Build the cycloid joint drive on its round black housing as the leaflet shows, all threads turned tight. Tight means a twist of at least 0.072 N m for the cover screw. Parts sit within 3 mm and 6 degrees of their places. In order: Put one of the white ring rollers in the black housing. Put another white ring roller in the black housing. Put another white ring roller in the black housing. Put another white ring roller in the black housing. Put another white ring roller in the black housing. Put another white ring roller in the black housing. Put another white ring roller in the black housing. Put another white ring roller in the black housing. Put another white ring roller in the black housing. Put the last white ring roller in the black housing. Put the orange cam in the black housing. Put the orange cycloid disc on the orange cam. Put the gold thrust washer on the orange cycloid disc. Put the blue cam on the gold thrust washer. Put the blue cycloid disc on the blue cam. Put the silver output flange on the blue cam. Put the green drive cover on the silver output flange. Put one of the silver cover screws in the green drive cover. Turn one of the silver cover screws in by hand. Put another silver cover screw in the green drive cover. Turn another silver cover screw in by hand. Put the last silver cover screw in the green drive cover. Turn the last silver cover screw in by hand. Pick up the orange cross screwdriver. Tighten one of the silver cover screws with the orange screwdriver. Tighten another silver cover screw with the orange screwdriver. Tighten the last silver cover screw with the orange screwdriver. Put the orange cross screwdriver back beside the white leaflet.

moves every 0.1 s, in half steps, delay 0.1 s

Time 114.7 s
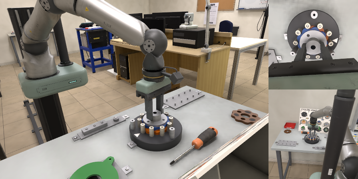C524 R513580376500600500427500432048e437487412

hold
R500496500
R499472499
R491450489500498500500
R465456456500492500500
R439480419501484501505
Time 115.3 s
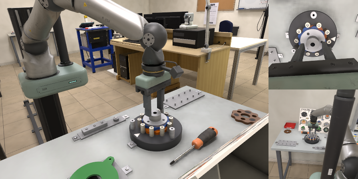C524 R511573374500600500428500431048e434483411

R424494400501482501500
R423498399500482500500
R423500399500482500500
R421502400500482500500
R423500399500482500500
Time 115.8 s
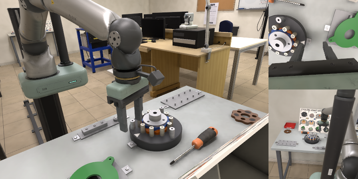C524 R490572347500600500441500420053e422487400

R423500399500480500500
R423510399500480500500
R427522406499482501500
R446550429499486501500
R466574457
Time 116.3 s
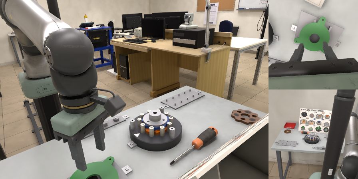C524 R470575320500600500456500410053e415502389

R485568481499498499500
R497546494
R500522500
hold
R500500500
